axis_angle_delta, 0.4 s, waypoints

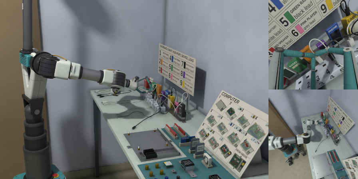R 852 -157 92, 88 -39 -25, -37 -27 -89, 2, tips 0 -1 167, 10 6 168, -8 5 167. Base. Camera -584 -1795 796, 58 76 -31, 80 -60 1

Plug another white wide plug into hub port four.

position: -0.9 0.0 0.1; rotation: 0.22 -0.90 0.38 4.2; gripper: 0.0; thumb: 0.0 0.3 -0.1; index: -0.4 -0.3 -0.2; middle: 0.2 -0.1 -0.1
base: 0.0 0.0 0.0
